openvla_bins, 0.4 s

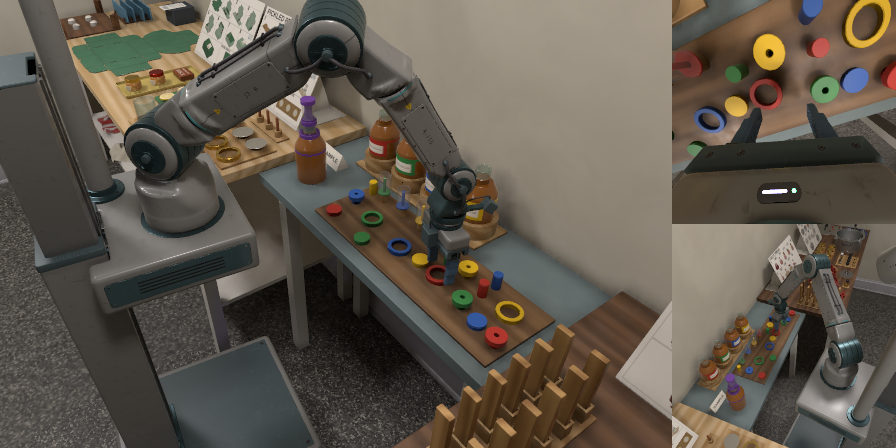R 219 91 1098, 3 79 61, 31 57 -76, 65. Base. Camera 816, -2 -79 -61

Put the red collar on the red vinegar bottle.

128 124 133 126 81 93 151 128 128 128
